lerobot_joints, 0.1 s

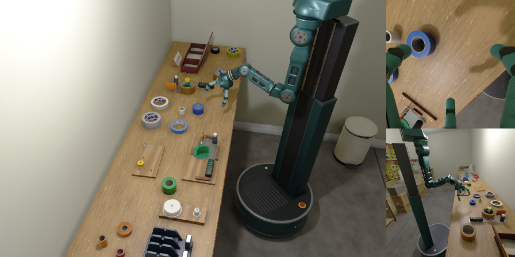R joints 57 -6 119 17 -56 156, 322 -311 115, 21 -25 -95, -77 55 -32, 132, tips 0 -74 152, 65 37 152, -64 37 153. Torso joints 811. Base. Camera 1256 1050 1290, -37 -66 -66, -87 49 1
{"j1.pos": 56.9, "j2.pos": -5.9, "j3.pos": 118.6, "j4.pos": 17.5, "j5.pos": -56.5, "j6.pos": 155.6, "grip.pos": 89, "thumb_x.pos": 0.0, "thumb_y.pos": -73.9, "thumb_z.pos": 152.0, "index_x.pos": 64.7, "index_y.pos": 37.3, "index_z.pos": 152.2, "middle_x.pos": -64.4, "middle_y.pos": 37.2, "middle_z.pos": 152.6, "t1.pos": 810.9, "forward.pos": 0.0, "left.pos": 0.0, "turn_left.pos": 0.0}

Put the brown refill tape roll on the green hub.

{"j1.pos": 65.2, "j2.pos": -2.0, "j3.pos": 114.2, "j4.pos": 17.3, "j5.pos": -55.6, "j6.pos": 154.7, "grip.pos": 90, "thumb_x.pos": 0.0, "thumb_y.pos": -74.1, "thumb_z.pos": 152.0, "index_x.pos": 65.6, "index_y.pos": 37.8, "index_z.pos": 152.5, "middle_x.pos": -65.0, "middle_y.pos": 37.5, "middle_z.pos": 152.9, "t1.pos": 810.9, "forward.pos": 0.0, "left.pos": 0.0, "turn_left.pos": 0.0}
